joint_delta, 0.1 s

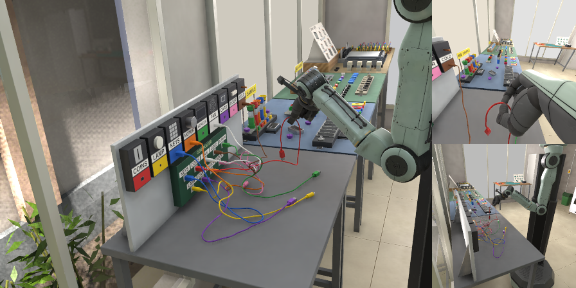R joints 67 -3 129 -34 -87 80, 165 -476 1069, 24 -46 -86, -84 -54 5, 0, tips 23 45 129, 26 63 131, 8 54 76, -13 51 68. Torso joints 778. Base. Camera 825 767 1550, -26 -89 -36, -95 31 -8

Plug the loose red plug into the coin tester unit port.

R469516444424486557501t500508496i501492496m500499501r500499501 B500500500
